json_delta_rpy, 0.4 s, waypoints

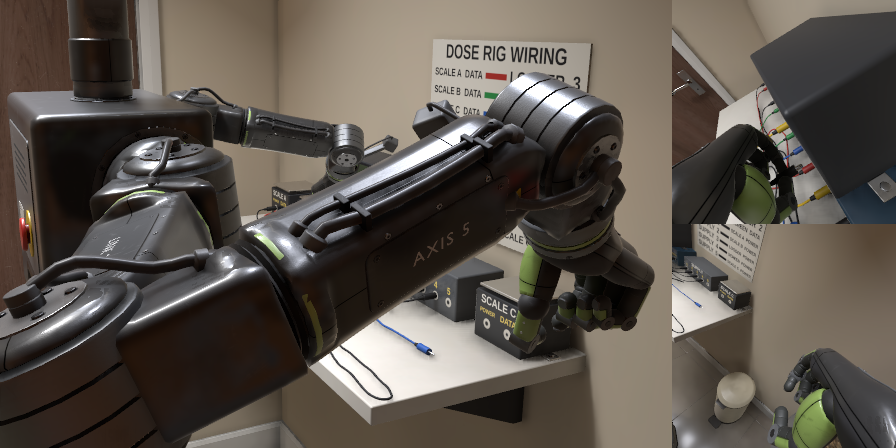R 281 -420 261, 0 23 -97, 96 26 6, 10, tips 18 29 106, 17 65 108, 6 43 74, -10 40 66, -21 39 60. L 590 511 111, 20 6 -98, -6 -100 -7, 0, tips 18 -36 106, 19 -56 108, 7 -45 63, -10 -42 56, -22 -42 51. Base. Camera -129 -841 504, 44 86 -25, 89 -46 1

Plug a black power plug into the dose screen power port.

{"right": {"position": {"x": -0.2, "y": 0.1, "z": 0.1}, "rotation": {"roll": 0.0, "pitch": -0.1, "yaw": 0.0}, "grip": 0.11, "thumb": {"thumb_x": -0.2, "thumb_y": 0.3, "thumb_z": 0.2}, "index": {"index_x": 0.2, "index_y": -0.1, "index_z": -0.8}, "middle": {"middle_x": 0.0, "middle_y": 0.1, "middle_z": 0.2}, "ring": {"ring_x": 0.0, "ring_y": -0.1, "ring_z": 0.0}, "little": {"little_x": 0.5, "little_y": 0.2, "little_z": -0.2}}, "left": {"position": {"x": 15.6, "y": 0.2, "z": -4.9}, "rotation": {"roll": 0.0, "pitch": 0.1, "yaw": 0.0}, "thumb": {"thumb_x": 2.8, "thumb_y": -23.1, "thumb_z": -16.0}, "index": {"index_x": 4.9, "index_y": 22.8, "index_z": -18.5}, "middle": {"middle_x": 0.0, "middle_y": 0.0, "middle_z": -0.1}, "ring": {"ring_x": -0.1, "ring_y": -0.2, "ring_z": -0.3}, "little": {"little_x": 0.3, "little_y": 0.0, "little_z": 0.1}}, "base": {"forward": -0.1, "left": 0.0, "turn_left": 0.0}}
